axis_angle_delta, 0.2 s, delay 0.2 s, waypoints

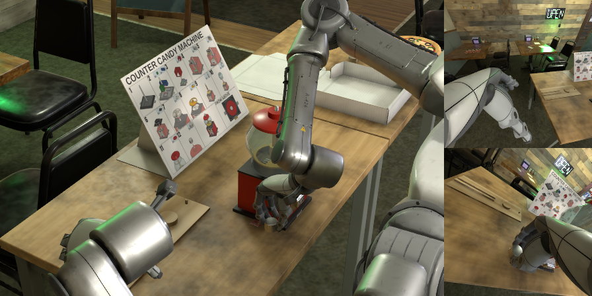R 462 -80 89, 3 -1 -100, 97 -26 3, 22, tips 15 32 134, 25 69 135, 7 69 135, -12 64 131. L 443 450 392, 8 -54 -84, -99 -14 0, 104, tips 9 10 133, 25 -112 135, 6 -113 135, -11 -113 131. Base. Camera -109 1046 1092, 45 -71 -54, -85 -53 0

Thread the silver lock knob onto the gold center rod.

right position: 0.5 -0.8 8.0; rotation: 0.76 -0.37 -0.54 0.6; gripper: 0.7; thumb: 0.1 1.5 -0.4; index: -0.1 -1.1 -0.3; middle: 0.0 -0.4 -0.2; ring: 0.0 -0.1 0.0
left position: -0.1 -0.1 0.0; thumb: 0.0 0.0 0.0; middle: 0.0 0.0 0.0
base: 0.0 0.0 0.0
